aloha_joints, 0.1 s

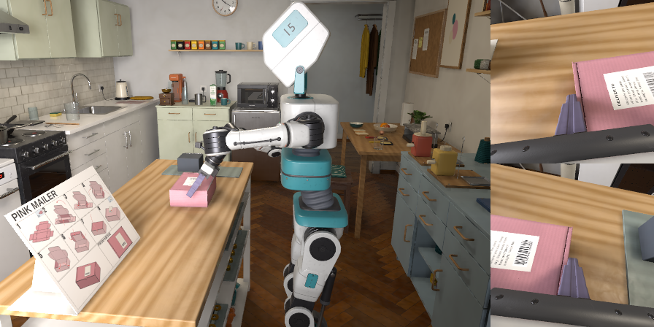R joints 24 39 -29 121 28 -91 40, 514 -243 67, 56 0 -83, 1 -100 0, 0. L joints 86 17 -104 106 48 -80 98, 512 26 65, 56 1 -83, 1 -100 -1, 0. Torso joints 404. Base. Camera 163 1542 640, 8 -96 -28, -100 -8 0
[1.504, 0.300, -1.818, 1.854, 0.832, -1.390, 1.717, 0.00, 0.420, 0.686, -0.500, 2.120, 0.482, -1.582, 0.696, 0.00, 0.404, 0.000, 0.000, 0.000]

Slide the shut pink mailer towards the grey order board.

[1.500, 0.228, -1.809, 1.804, 0.842, -1.400, 1.730, 0.00, 0.386, 0.748, -0.442, 2.120, 0.538, -1.541, 0.664, 0.00, 0.403, 0.000, 0.000, 0.000]
